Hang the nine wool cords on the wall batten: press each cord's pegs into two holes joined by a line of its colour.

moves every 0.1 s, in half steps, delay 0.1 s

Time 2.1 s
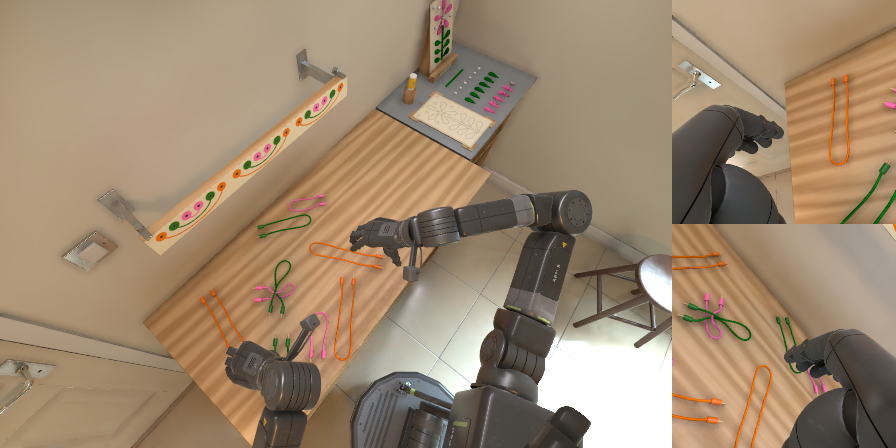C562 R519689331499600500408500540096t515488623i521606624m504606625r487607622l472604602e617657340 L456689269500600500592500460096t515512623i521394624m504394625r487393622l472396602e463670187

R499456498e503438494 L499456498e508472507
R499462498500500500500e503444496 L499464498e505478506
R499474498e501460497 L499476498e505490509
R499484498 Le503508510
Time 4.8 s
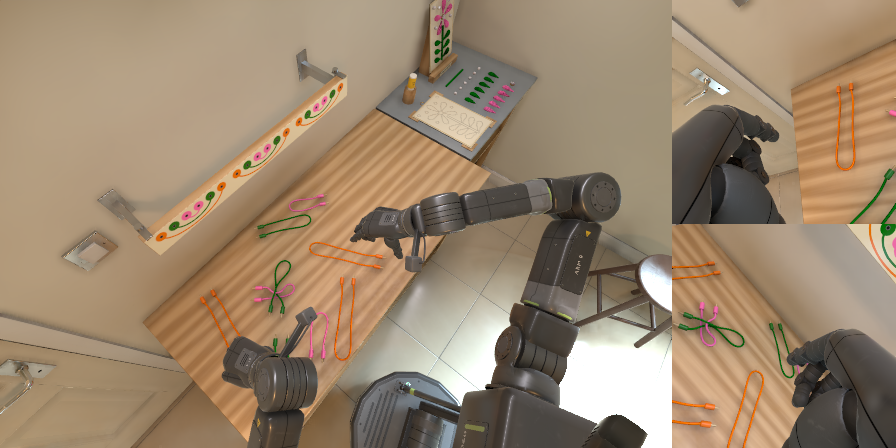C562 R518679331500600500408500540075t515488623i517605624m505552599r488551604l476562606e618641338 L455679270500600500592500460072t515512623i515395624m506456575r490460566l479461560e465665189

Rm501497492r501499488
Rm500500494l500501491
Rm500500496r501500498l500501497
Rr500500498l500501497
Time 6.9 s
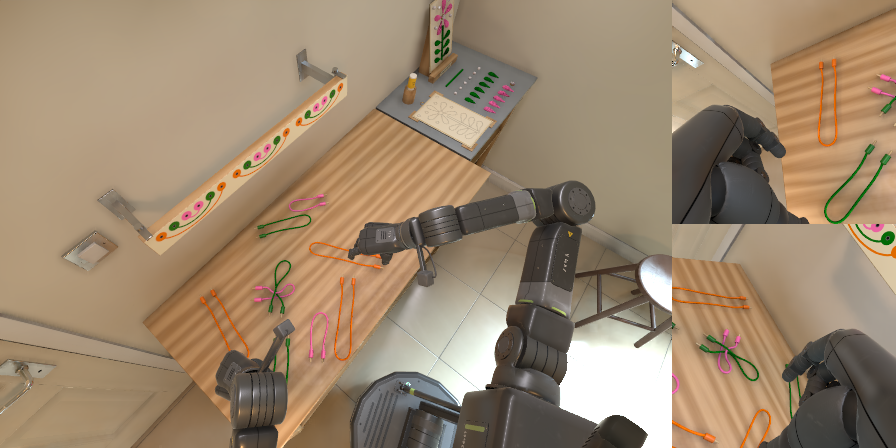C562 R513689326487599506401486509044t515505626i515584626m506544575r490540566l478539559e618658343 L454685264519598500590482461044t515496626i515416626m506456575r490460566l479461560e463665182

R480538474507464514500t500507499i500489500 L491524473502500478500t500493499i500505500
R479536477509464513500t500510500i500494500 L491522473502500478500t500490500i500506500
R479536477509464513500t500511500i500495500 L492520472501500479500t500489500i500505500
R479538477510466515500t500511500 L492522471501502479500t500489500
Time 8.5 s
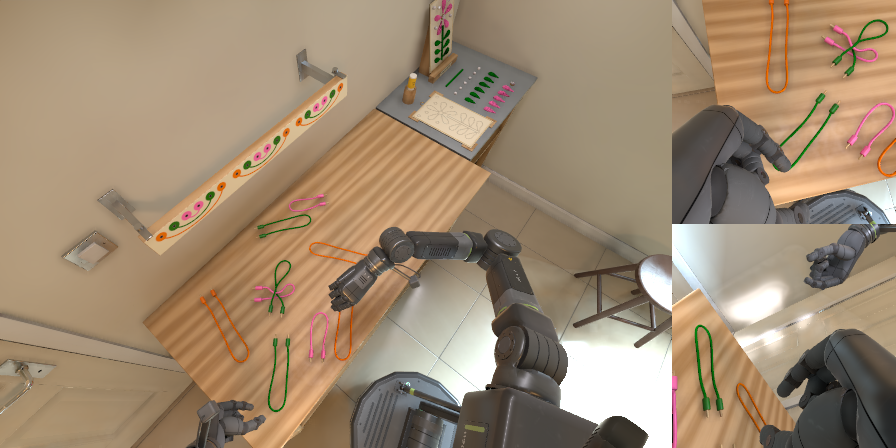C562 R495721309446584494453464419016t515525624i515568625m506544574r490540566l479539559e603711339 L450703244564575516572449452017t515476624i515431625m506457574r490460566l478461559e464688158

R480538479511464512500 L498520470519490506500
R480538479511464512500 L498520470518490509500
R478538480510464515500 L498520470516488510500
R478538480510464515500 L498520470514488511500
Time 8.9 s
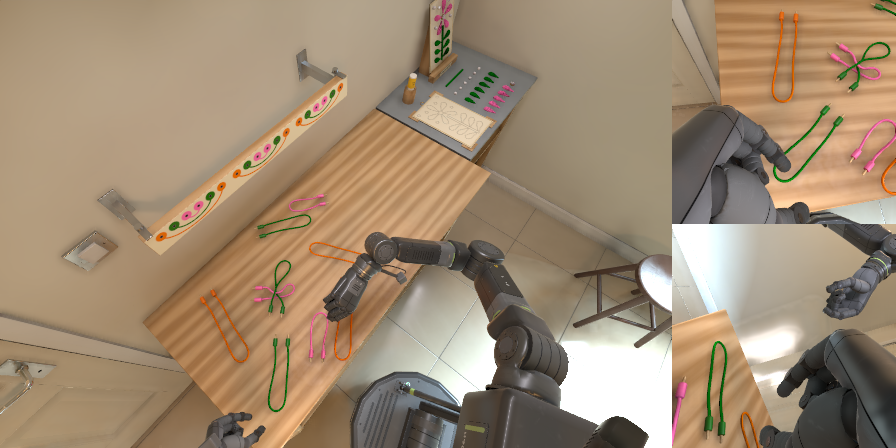C562 R491729305441579485479466408016t515525624i515568625m506544574r490540566l479539559e595719335 L449708239559575530577459451017t515476624i515431625m506457574r490460566l478461559e467695146

R479538482510464515500 L498522470514488511500
R479538482511464512500 L499522471514488511500
R479538482509464513500 L499522471513488511500
R478538480509464513500 L497520472513486511500
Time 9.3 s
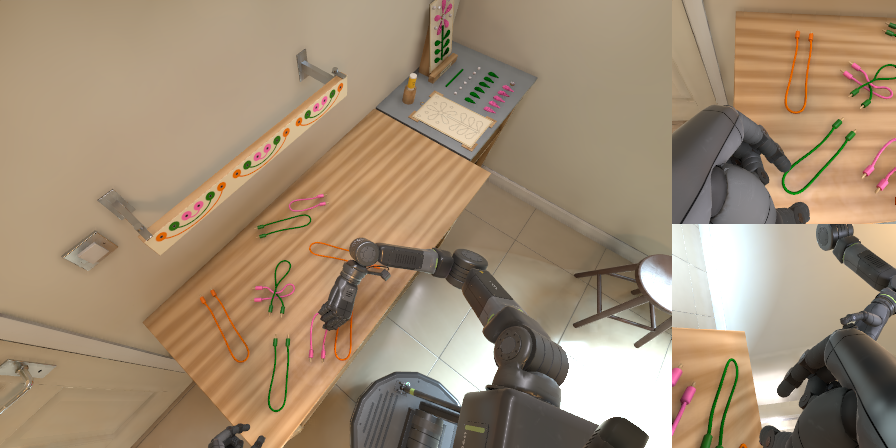C562 R486737301438574474506472404016t515525624i515568625m506544574r490540566l479539559e585724332 L448713234550576542584470454017t515476624i515431625m506457574r490460566l478461559e473699134

R479538482510464515500 L497522472512486510500
R477538482510464515500 L500522473512486510500
R477538482510464515500 L500522473513486511500
R476538481511464512500 L500520473513486511500
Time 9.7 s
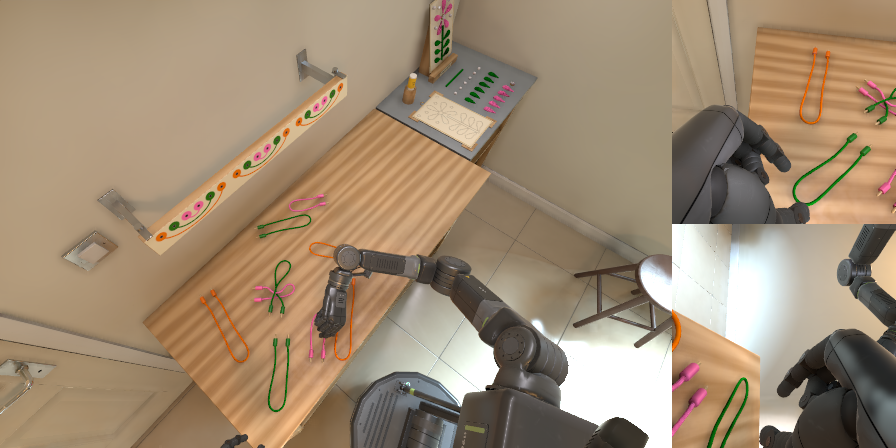C562 R481745297439570463533480408016t515525624i515568625m506544574r490540566l479539559e574727328 L446717229540575552590480460017t515476624i515431625m506457574r490460566l478461559e479702124

R478538480511464512500 L499522471511486512500
R479536482509466513500 L500520473511486512500
R480532483508472512500 L500520478510486511500
R484526486507476510500 L501516479510486511500
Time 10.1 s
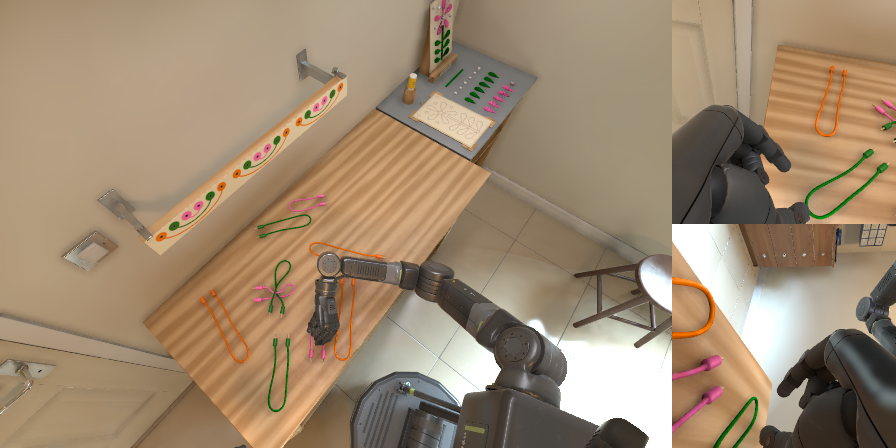C562 R477753292443567452556489418016t515525624i515568625m506544574r490540566l479539559e562727324 L445722223528574562594491468017t515476624i515431625m506457574r490460566l478461559e487703115

R488520490 L501510484509488509500
R495514494 L503506489508490507500
R498506496 L503502496505494504500
hold
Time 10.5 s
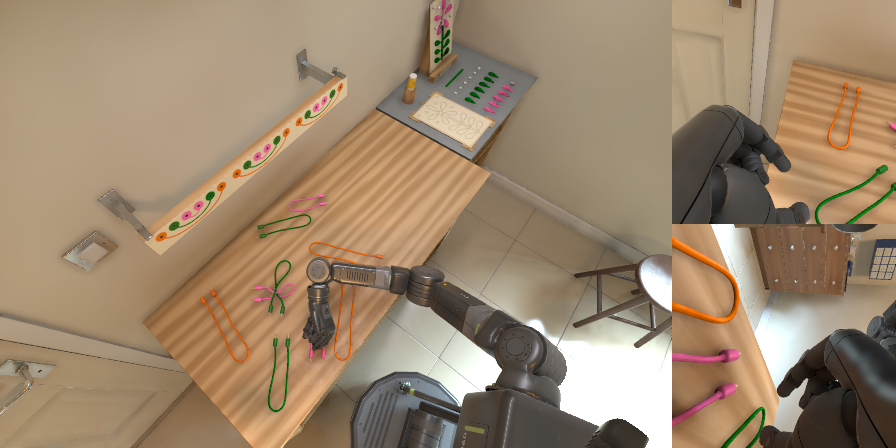C562 R474757290446566448565494425016t515525624i515568625m506544574r490540566l479539559e556726322 L445725220518571568597498476017t515476624i515431625m506457574r490460566l478461559e492703110

hold
hold
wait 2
L504496500
R503496501
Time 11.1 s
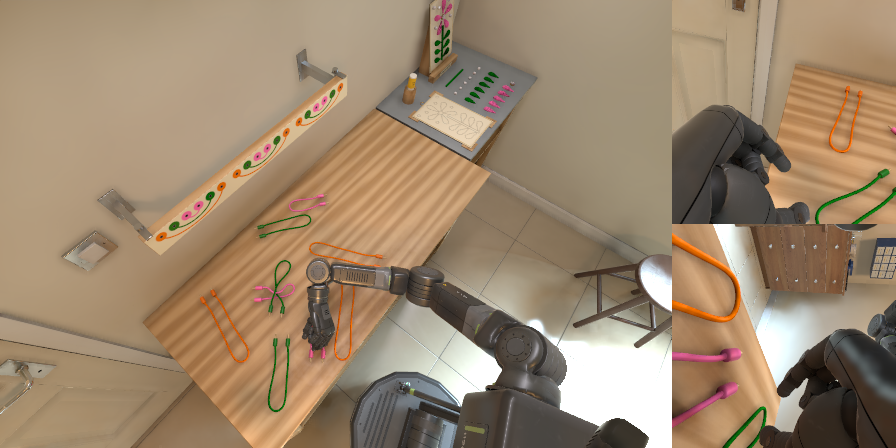C562 R474757289445566448565495424016t515525624i515568625m506544574r490540566l479539559e556726321 L445725220517570569597499477017t515476624i515431625m506457574r490460566l478461559e493703110

hold
hold
hold
B499498503
B497492511
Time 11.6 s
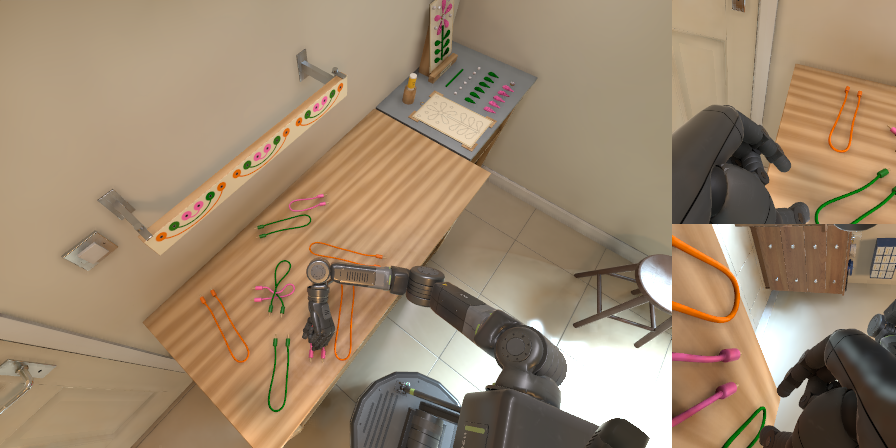C562 R474757290445566448565494424016t515525624i515568625m506544574r490540566l479539559e556726322 L445724220517570569597499477017t515476624i515431625m506457574r490460566l478461559e493703110

B493483522
R506498503 B490474533
B487466544
B485458554
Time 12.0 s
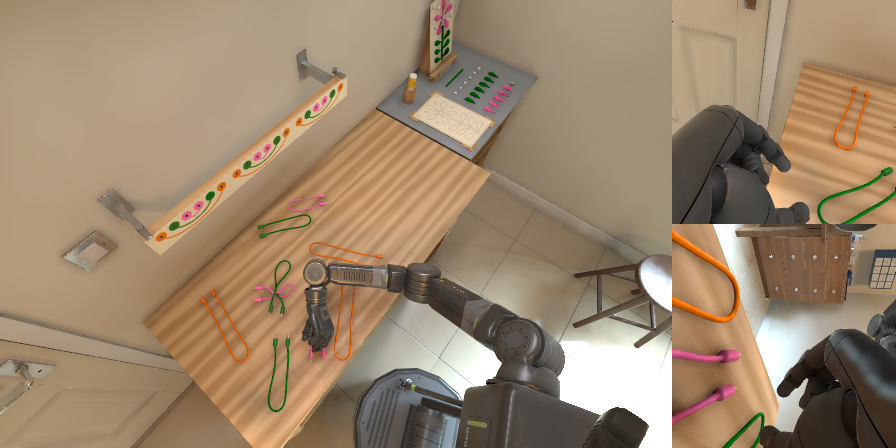C562 R474757288449566445570495428016t515525624i515568625m506544574r490540566l479539559e555726326 L450725217513570570599499483017t515476624i515431625m506457574r490460566l478461559e504703110

B483451563
B482447568
B481444572
B480440576
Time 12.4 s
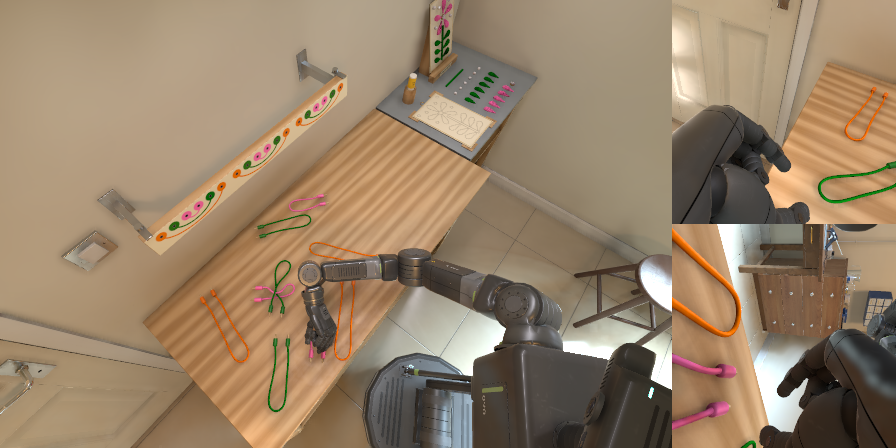C562 R477757287460566437581495442016t515525624i515568625m506544574r490540566l479539559e550726338 L466724213499570571600500501017t515476624i515431625m506457574r490460566l478461559e538703117

B480440577
B481441576
B481442575
B482445570
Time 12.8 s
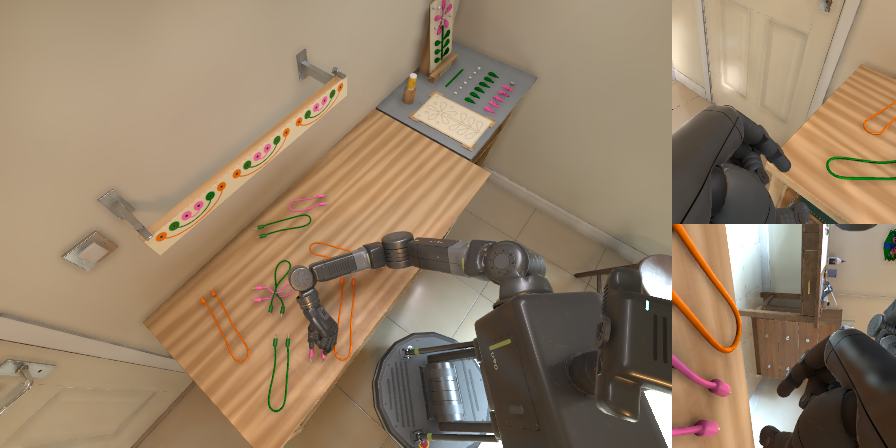C562 R481757285475566429593495463016t515525624i515568625m506544574r490540566l479539559e539726351 L487724210483570569597500524017t515476624i515431625m506457574r490460566l478461559e580703134

B483450564
B485457556
B487464547
B489472537
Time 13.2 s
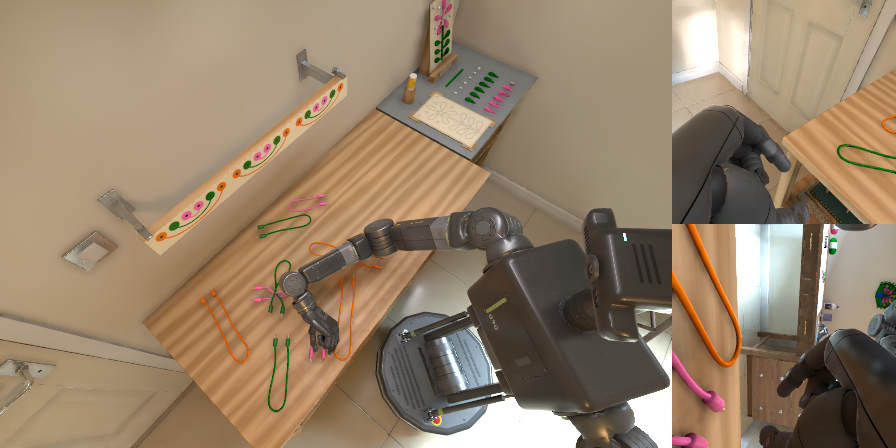C562 R484757284490566425598495482016t515525624i515568625m506544574r490540566l479539559e528726360 L505724212470571564590500543017t515476624i515431625m506457574r490460566l478461559e611703155

B492480526
B496489515
hold
hold
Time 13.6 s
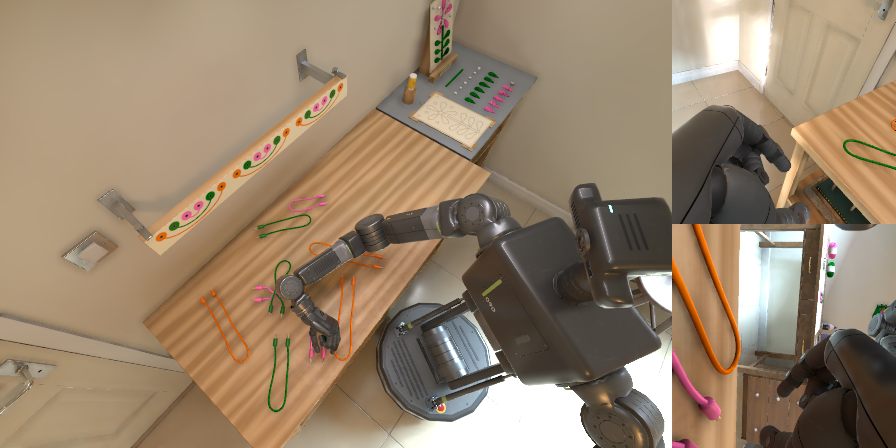C562 R485757284496566425599495490016t515525624i515568625m506544574r490540566l479539559e523726363 L512724214464571561586500551017t515476624i515431625m506457574r490460566l478461559e623703166

hold
hold
hold
hold
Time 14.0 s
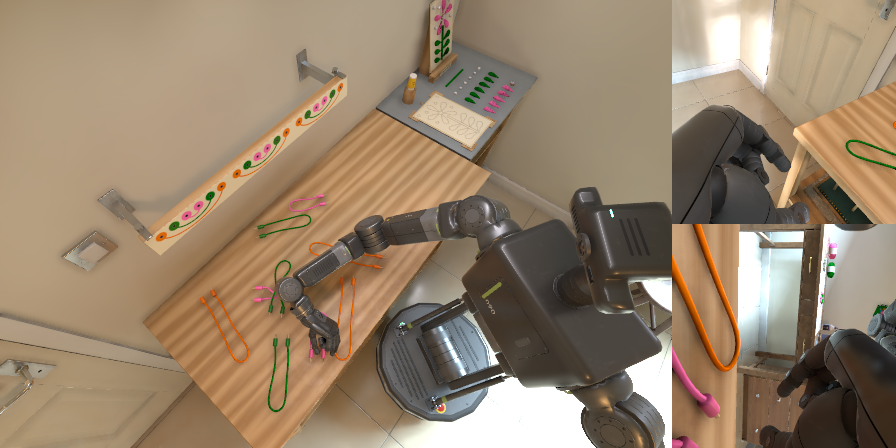C562 R485757283496566425599494490016t515525624i515568625m506544574r490540566l479539559e522726363 L512725213464570561586499551017t515476624i515431625m506457574r490460566l478461559e622703166

hold
hold
hold
R497516506500496500500
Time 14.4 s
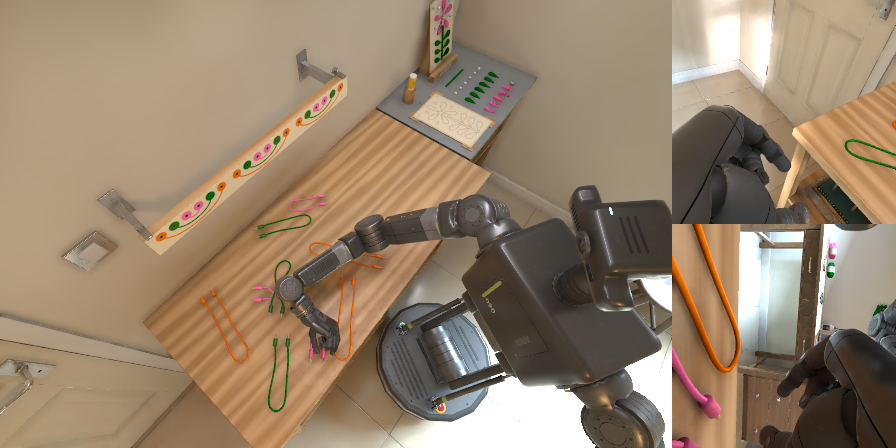C562 R485757283496566425599494490016t515525624i515568625m506544574r490540566l479539559e522726363 L512725213464571561586499551017t515476624i515431625m506457574r490460566l478461559e622703166

R490536512498492501500
R489552513498492501500
R491552509498494501500
R496544505500496500500
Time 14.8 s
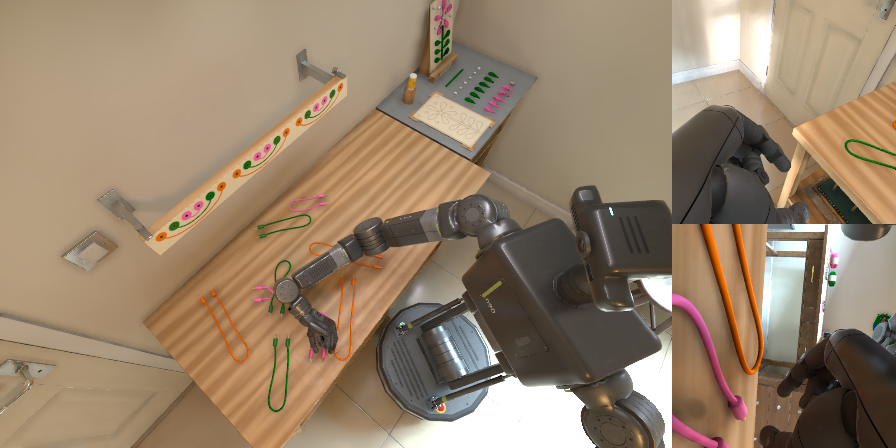C562 R483765285499565424600495495016t515525624i515568625m506544574r490540566l479539559e522726361 L512725213464571561586499551017t515476624i515431625m506457574r490460566l478461559e622703166

R499530503
R501516502
hold
hold
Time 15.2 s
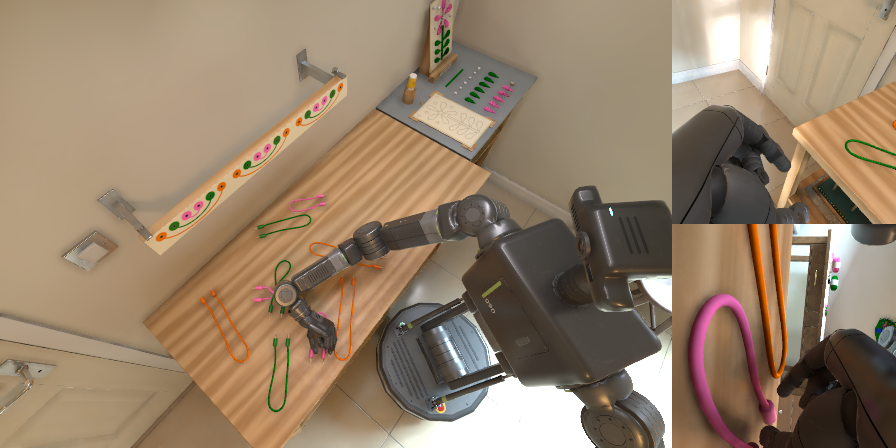C562 R483771285500565424600495496016t515525624i515568625m506544574r490540566l479539559e522727358 L512725213464571561586499551017t515476624i515431625m506457574r490460566l478461559e622703166

hold
R502498499
R503500496
R503502494
R501504497
R500504500
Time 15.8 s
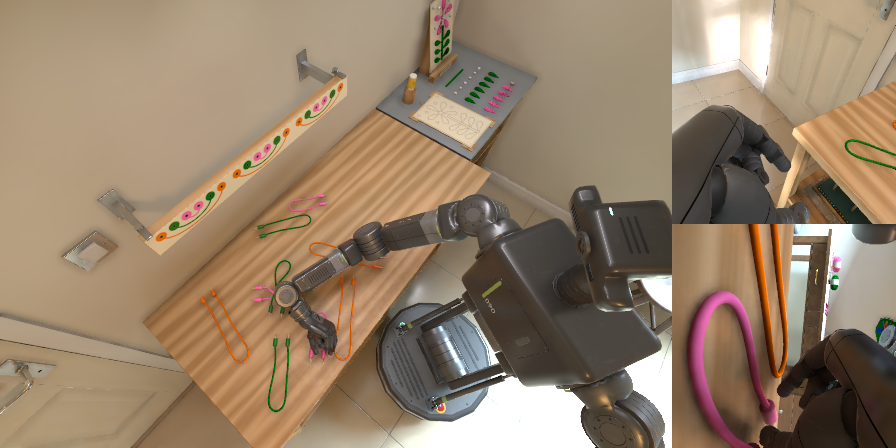C562 R483771284500565424600495496016t515525624i515568625m506544574r490540566l479539559e522727357 L512725213464571561586499551017t515476624i515431625m506457574r490460566l478461559e622703166

R501504502
R501506502
R501506502
R501506502
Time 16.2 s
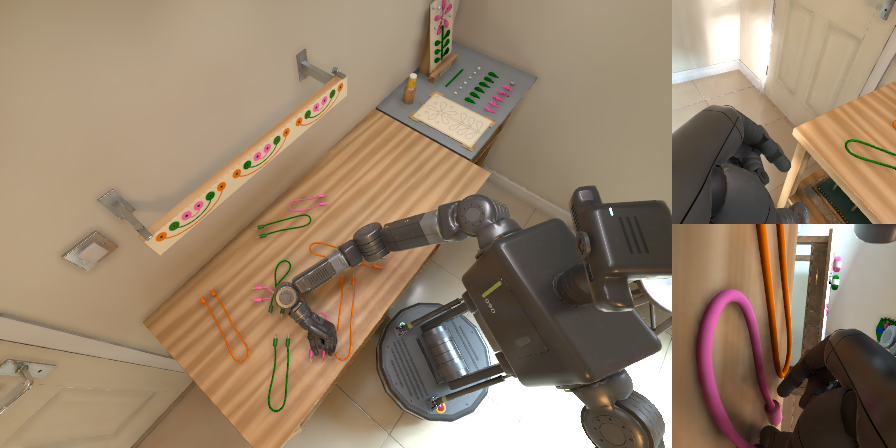C562 R483772284500565424600495496016t515525624i515568625m506544574r490540566l479539559e522727357 L512725213464571561586499551017t515476624i515431625m506457574r490460566l478461559e622703166

R503508501
R501498502
R502496499t504499501
hold
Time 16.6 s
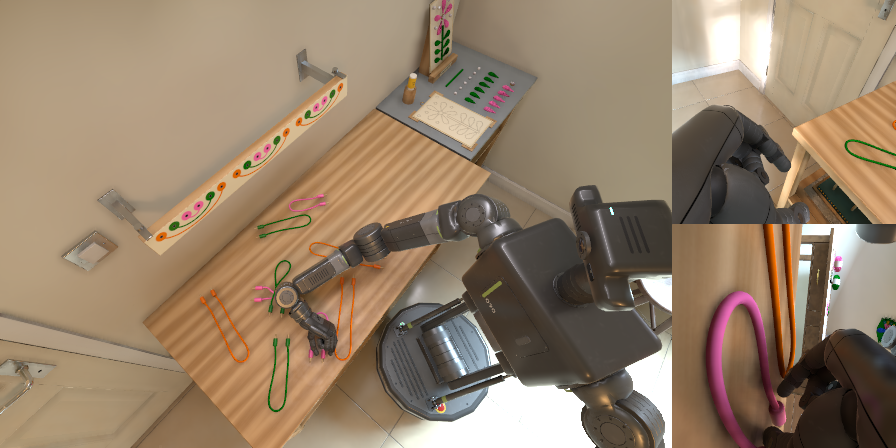C562 R483773284500565424600495496016t512525624i515568625m506544574r490540566l479539559e522727357 L512724213464571561586499551017t515476624i515431625m506457574r490460566l478461559e622703166

Rt503500501
hold
R501500502t503500500
Rt502503500i500499500
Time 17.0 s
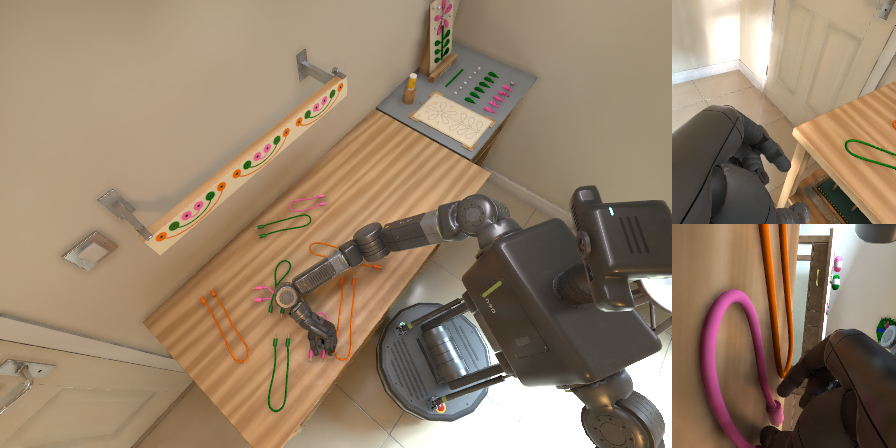C562 R483773284500565424600495496016t514525625i515568625m506544574r490540566l479539559e522727357 L512724213464571561586499551017t515476624i515431625m506457574r490460566l478461559e622703166

R503502501t501506500i500496500
R503504501
Rt501506499i500496500
Rt502506499i500496500
